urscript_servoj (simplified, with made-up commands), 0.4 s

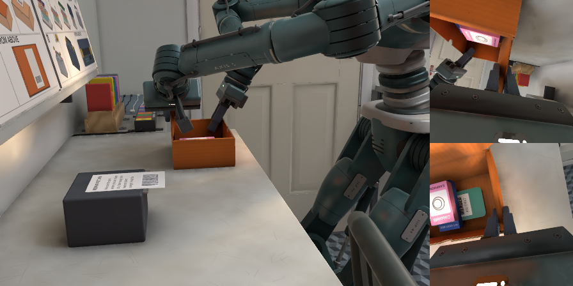R joints 85 33 -115 122 -139 77 -73, 424 -111 47, 50 -5 -87, -7 -100 1, 9. L joints 75 35 -90 72 135 -55 102, 540 54 113, -5 -81 -58, 100 -6 0, 10. Torso joints 392. Base. Camera 612 1005 302, -17 -95 -26, -98 18 -3
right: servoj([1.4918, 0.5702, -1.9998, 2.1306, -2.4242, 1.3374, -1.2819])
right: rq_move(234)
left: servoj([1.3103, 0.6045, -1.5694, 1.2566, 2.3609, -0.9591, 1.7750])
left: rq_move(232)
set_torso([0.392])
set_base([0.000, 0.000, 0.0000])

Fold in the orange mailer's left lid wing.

right: servoj([1.4925, 0.5724, -2.0009, 2.1319, -2.4258, 1.3314, -1.2879])
right: rq_move(255)
left: servoj([1.3097, 0.6122, -1.5727, 1.2806, 2.3554, -0.9416, 1.7889])
left: rq_move(254)
